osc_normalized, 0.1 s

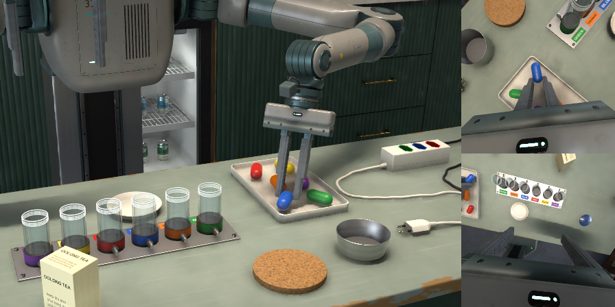R 474 -218 296, 0 0 -100, 0 -100 0, 128. L 603 172 29, 22 -25 -94, -73 -69 2, 24. Camera 1611 -483 606, -82 43 -38, 46 89 2

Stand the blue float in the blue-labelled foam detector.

[0.000, 0.000, 0.000, 0.000, 0.000, 0.000, -1.00, 0.005, -0.029, 0.064, -0.013, 0.076, 0.064, 1.00]
